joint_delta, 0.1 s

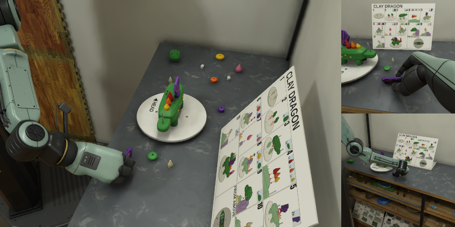R joints 86 19 51 52 -68 -50, 300 -456 35, 40 40 -82, 71 -70 0, 9, tips 20 36 149, 21 76 150, 8 52 90, -13 48 79. Torso joints 824. Base. Camera 251 -992 715, 24 68 -69, 94 -34 -1

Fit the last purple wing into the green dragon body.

R500500501500500501499t500502500i500500500m500500500r500500500 B500500500
